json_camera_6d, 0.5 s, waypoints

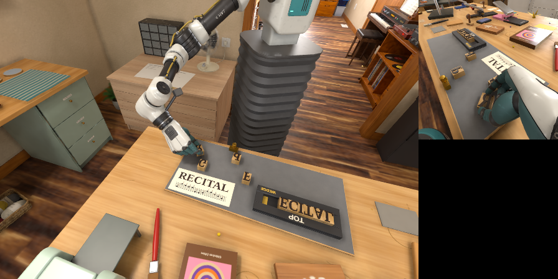R -39 30 702, 58 42 70, 32 67 -67, 17, tips 15 24 124, 15 68 125, 7 44 68, -10 40 61, -21 40 55. Base. Camera 559, 2 -71 -70
{"arm": {"position": [-0.039, 0.030, 0.702], "rotation": [0.749, -0.613, -0.250, 0.324, 0.669, -0.669], "gripper": 0.017, "thumb": [0.015, 0.024, 0.124], "index": [0.015, 0.068, 0.125], "middle": [0.007, 0.044, 0.068], "ring": [-0.010, 0.040, 0.061], "little": [-0.021, 0.040, 0.055]}, "base": [0.000, 0.000, 0.000]}

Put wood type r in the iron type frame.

{"arm": {"position": [0.002, 0.028, 0.651], "rotation": [0.769, -0.567, -0.295, 0.252, 0.692, -0.676], "gripper": 0.002, "thumb": [0.016, 0.039, 0.121], "index": [0.017, 0.055, 0.122], "middle": [0.007, 0.044, 0.065], "ring": [-0.010, 0.041, 0.057], "little": [-0.021, 0.040, 0.053]}, "base": [0.000, 0.000, 0.000]}
